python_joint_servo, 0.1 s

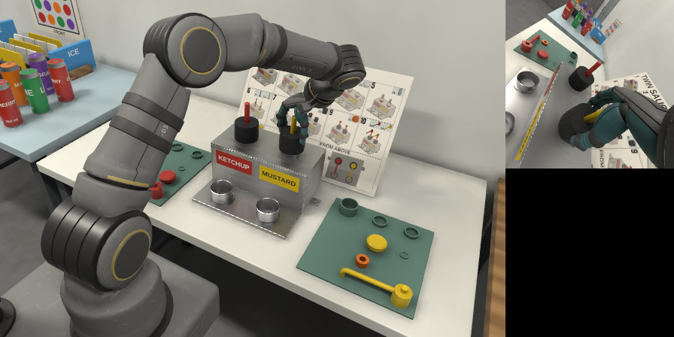R joints -2 38 -30 78 58 75 -105, 548 -50 167, 0 0 -100, 45 90 0, 52, tips 13 6 105, 20 70 105, 5 70 105. Torso joints 534. Base. Camera -136 -322 616, 70 38 -60, 49 -87 2
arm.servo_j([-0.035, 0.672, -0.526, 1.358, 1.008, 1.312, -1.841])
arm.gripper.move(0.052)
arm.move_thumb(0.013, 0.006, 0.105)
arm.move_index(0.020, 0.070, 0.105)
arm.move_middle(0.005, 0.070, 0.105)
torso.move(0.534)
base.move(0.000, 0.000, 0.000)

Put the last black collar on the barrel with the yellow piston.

arm.servo_j([-0.141, 0.537, -0.581, 1.580, 1.050, 1.036, -1.631])
arm.gripper.move(0.037)
arm.move_thumb(0.013, 0.022, 0.104)
arm.move_index(0.019, 0.061, 0.104)
arm.move_middle(0.005, 0.063, 0.104)
